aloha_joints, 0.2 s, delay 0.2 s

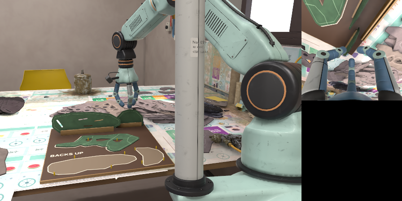R joints -30 38 74 -9 60 26, 499 287 109, 0 -6 -100, 99 16 -1, 32, tips 0 -24 147, 21 12 147, -21 12 147. Torso joints 188. Base. Camera -525 344 394, 96 -14 -26, -14 -99 2
[-0.530, 0.664, 1.296, -0.165, 1.052, 0.449, 0.23, 0.000, -0.024, 0.147, 0.021, 0.012, 0.147, -0.021, 0.012, 0.147, 0.188, 0.000, 0.000, 0.000]

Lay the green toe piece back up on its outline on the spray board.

[-0.528, 0.672, 1.310, -0.166, 1.030, 0.459, 0.13, 0.000, -0.017, 0.147, 0.014, 0.008, 0.147, -0.016, 0.009, 0.147, 0.188, 0.000, 0.000, 0.000]
